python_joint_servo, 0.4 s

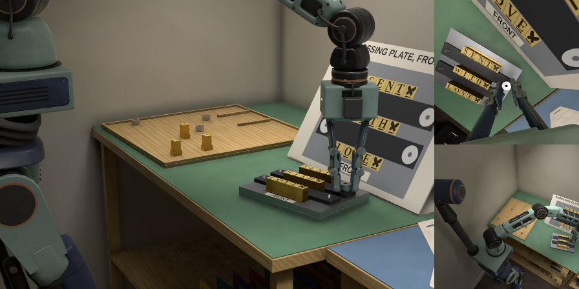R joints 31 70 -30 56 33 61 58, 499 -458 54, 0 0 -100, 88 -47 0, 20. Torso joints 413. Base. Camera -292 -1476 498, 44 85 -28, 89 -46 -2
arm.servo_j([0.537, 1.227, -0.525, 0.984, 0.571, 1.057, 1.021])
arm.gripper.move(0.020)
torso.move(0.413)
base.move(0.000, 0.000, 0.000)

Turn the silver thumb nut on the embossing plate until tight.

arm.servo_j([0.460, 1.270, -0.705, 0.995, 0.767, 1.106, 1.904])
arm.gripper.move(0.000)
